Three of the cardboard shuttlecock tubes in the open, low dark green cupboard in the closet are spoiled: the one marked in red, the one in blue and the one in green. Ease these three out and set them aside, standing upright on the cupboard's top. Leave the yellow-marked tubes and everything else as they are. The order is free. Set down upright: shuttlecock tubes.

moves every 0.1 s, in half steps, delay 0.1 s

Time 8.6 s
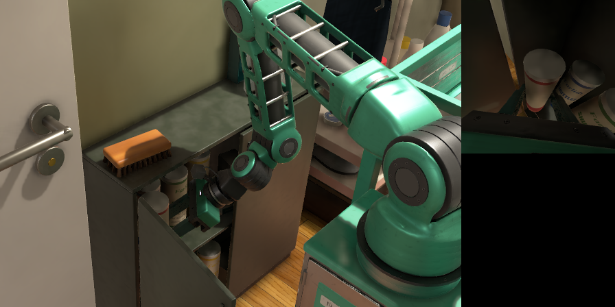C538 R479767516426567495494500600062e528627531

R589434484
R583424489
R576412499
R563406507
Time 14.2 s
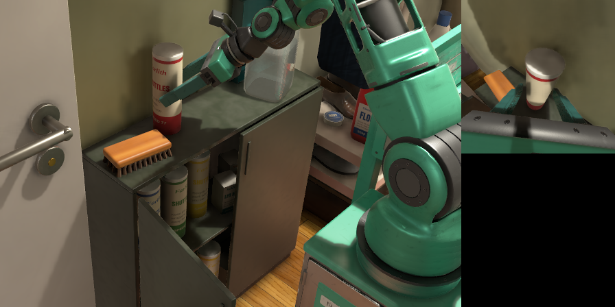C538 R482695554427566515520500598080e543563504

R567488484
R580498473499500497500
R583526461499502494500
R580550451497504493493
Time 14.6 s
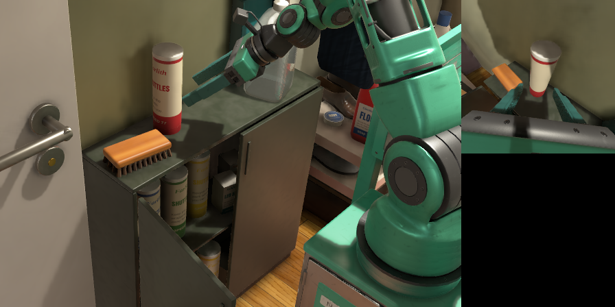C538 R497694550428568515521500598080e549560505

R574570449497504491500
R573578451497504491500
R565590455497504491500
R555596463497504493500
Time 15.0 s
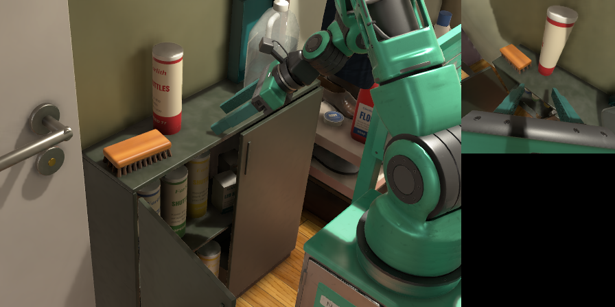C538 R512708539433572517524500597073e551569514

R534604472499506494500
R520610482498506496500
R500614493498506496500
R489612502499508497500
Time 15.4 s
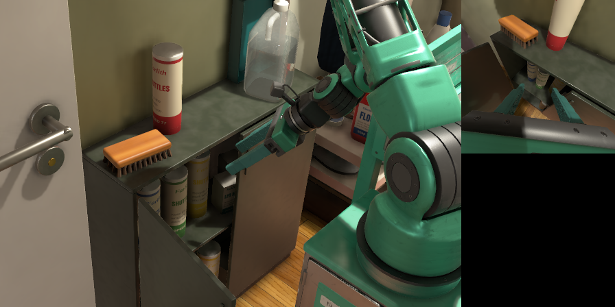C538 R518730534436575518527500596073e549590529

R475616505500510500500
R472614509500510500500
R470608516502510501500
R469606520502510504500e443620504
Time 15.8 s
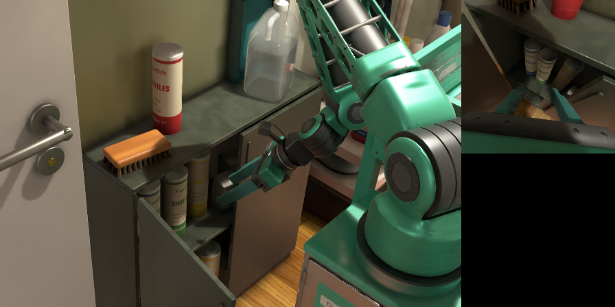C538 R513754535437575522533500594073e542615536

R466598528503510507500
R462586534503510507500
R462558534
R463528525502504504500
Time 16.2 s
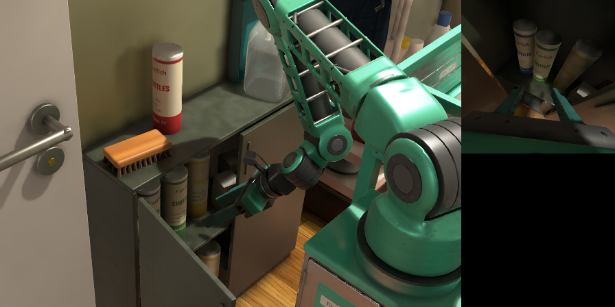C538 R505774541436572527539501592073e536634536

R479508517502502501500
R490502508
hold
hold
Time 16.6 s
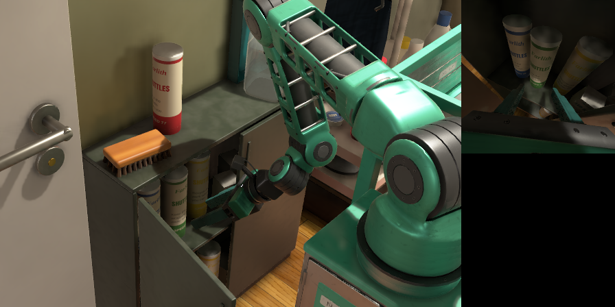C538 R501776543436571528540500592073e534634535

hold
R484500509
R466500518
R451500522
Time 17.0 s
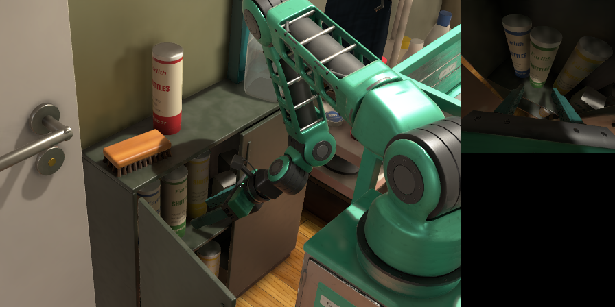C538 R499776544436571528540500592073e532633534

R448498525
R450500523
R455500522501500498497
R463500518
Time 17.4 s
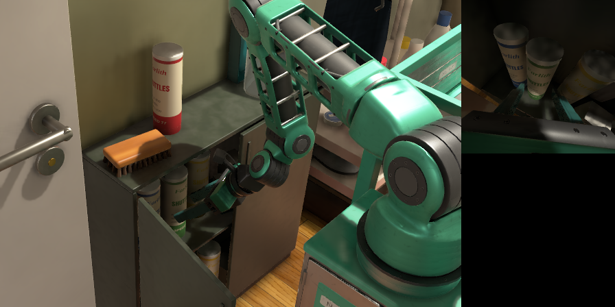C538 R489776549435571528540500592073e525631529

R470498516
R483498510
hold
R500500500
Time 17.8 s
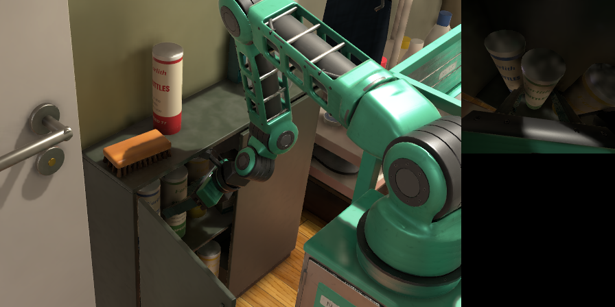C538 R483776551436571529540499592070e523629528

R500500500499500502497
hold
R502500501500500500497
hold
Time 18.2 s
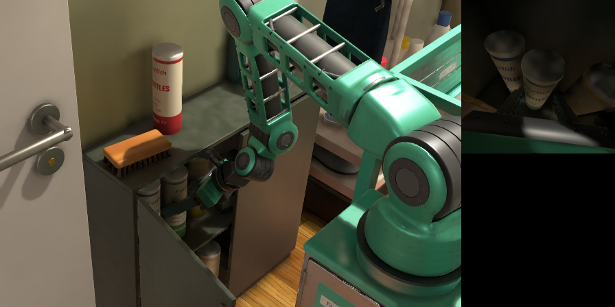C538 R483776551436571528540500592064e523630528

R502500501500500500497
hold
R502500501500500500497
hold
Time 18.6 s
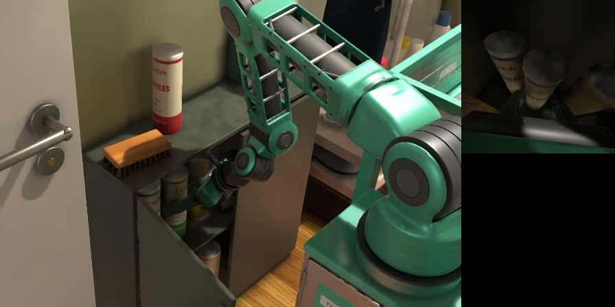C538 R483776551436571528540500592061e523630528

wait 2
R500492500
R501484498
R500478500
R502482501
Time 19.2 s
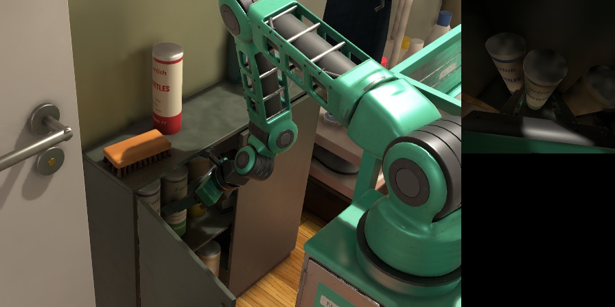C538 R483774551436571528540500592061e523627527

R502488501
R502494501
hold
hold
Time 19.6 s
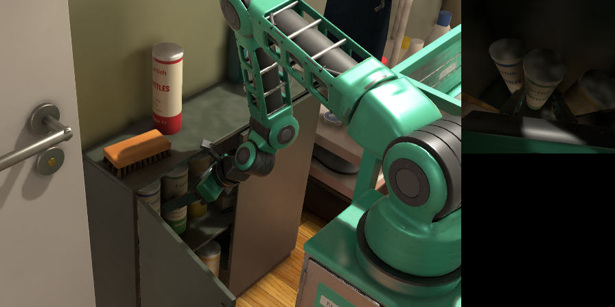C538 R483772551436571528540500592061e523626527

R517498493
R535496485
R549494478
R551492472499498502500
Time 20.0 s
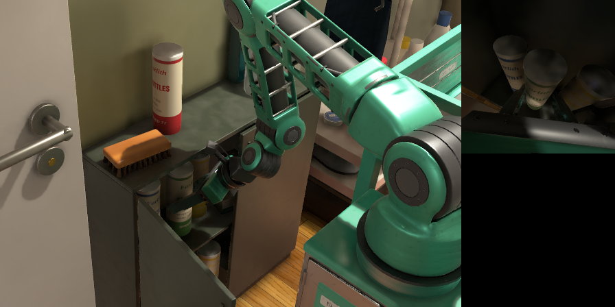C538 R489771548436571528540500592061e525626529

R552482460499490502500
R549472447499484502500
R553456434500478500500
R555442428500474500500
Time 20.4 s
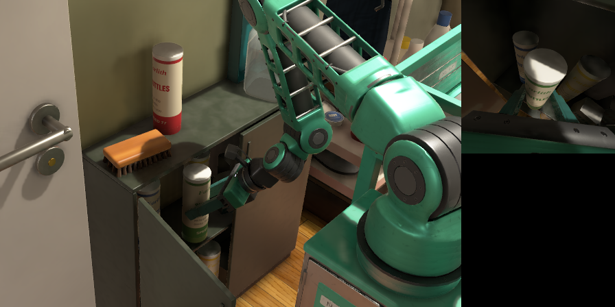C538 R500766538434571522531500595061e533625533

R551428438499476502500
R548418453499480502500e548434509
R544410472499486502500e565410504
R542402488e563394493
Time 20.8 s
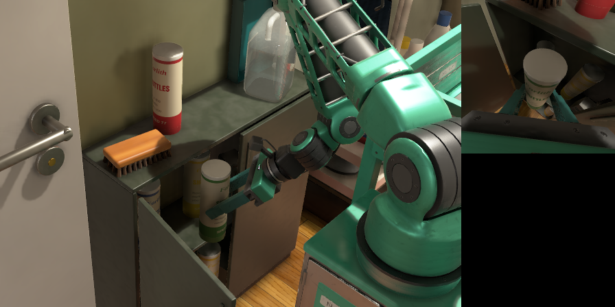C538 R510750527431571513518499598061e546611536

R538398505
R537394516499502502500
R534394524499506502500
R531394529500506500500
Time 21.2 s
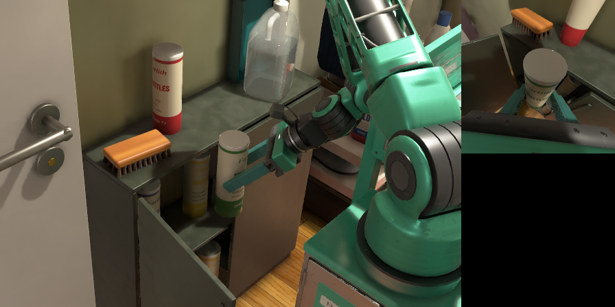C538 R518728530431571514519500598061e556588530

R529396532500506500500
R528396537500508500500
R523398540497510501500
R517396546499510502500
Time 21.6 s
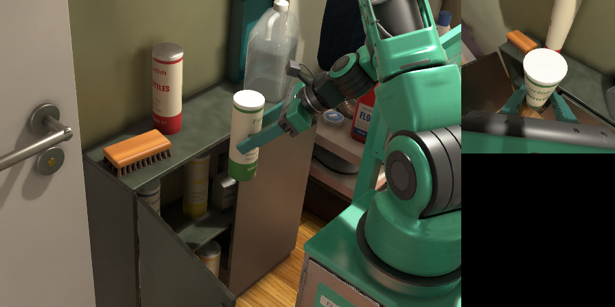C538 R523706537432571517525500597061e561566515

R508400555500514500500
R496406565500518500500
R478422580500522500500
R467444589500524500500
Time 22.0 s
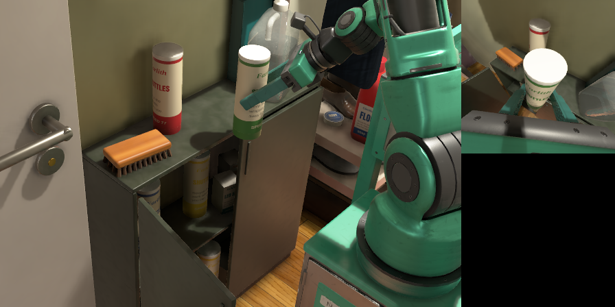C538 R522687550435571525536500593061e562551499

R452466598500526500500
R446488602502528501500
R440510600502530501500
R446524592502528501500
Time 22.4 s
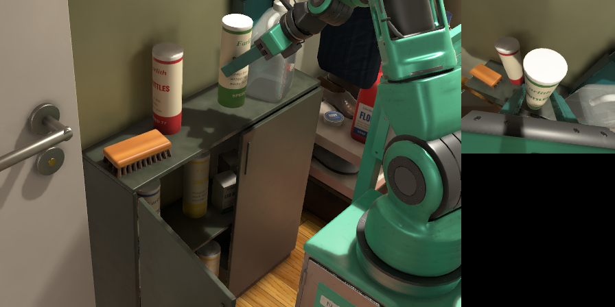C538 R512684569440571537553501585061e553552495

R453542575502522501500
R467552555503516499500
R482550529
R494542513500504500500
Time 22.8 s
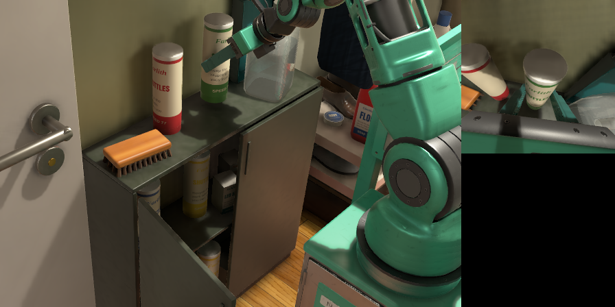C538 R503693581445571544563500578061e543560501

R503526502500502500500
R503512499
hold
hold
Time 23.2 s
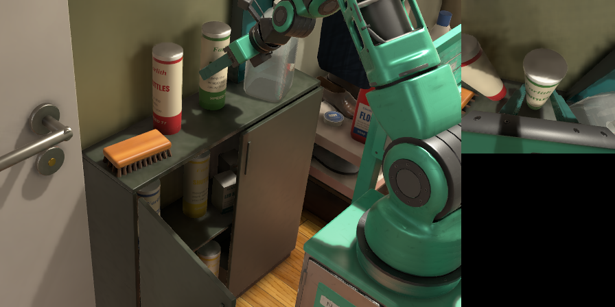C538 R504696581446571544563500577061e542562502

R502500501
R502504501
R502506501
R502508501
R502506501
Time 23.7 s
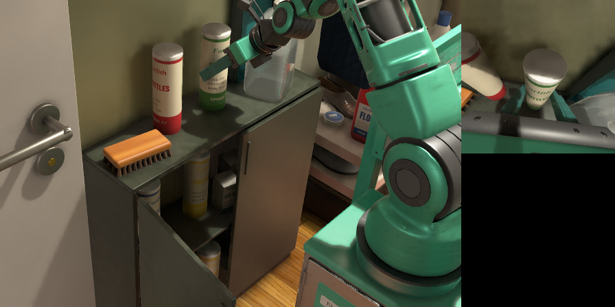C538 R504697581446571544563500577061e542563503

R501506503
R502498501
hold
hold
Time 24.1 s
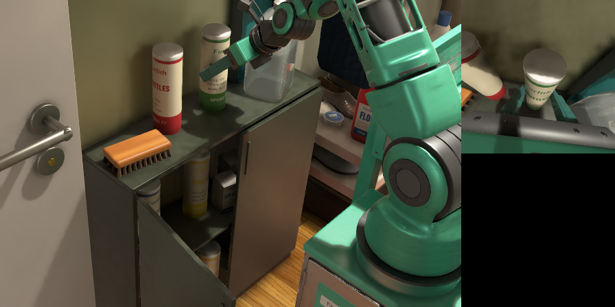C538 R504697581446571544563500577061e542563503

hold
hold
hold
R501500503500500500519
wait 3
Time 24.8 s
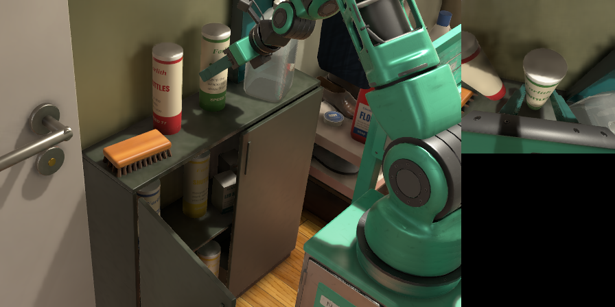C538 R504697581446571544563500577072e542563503

hold
hold
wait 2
R514494490
R526488479
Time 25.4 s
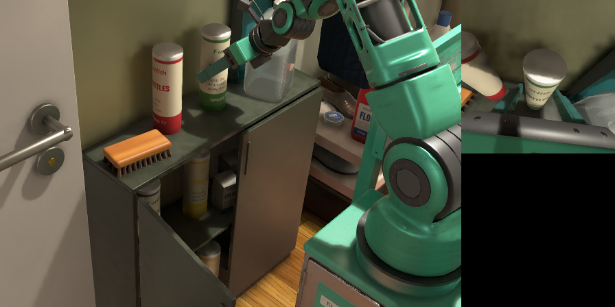C538 R504697580446571544563500577080e542562503

R543480469
R551482458
R551490441499498502500
R545506424499496502500
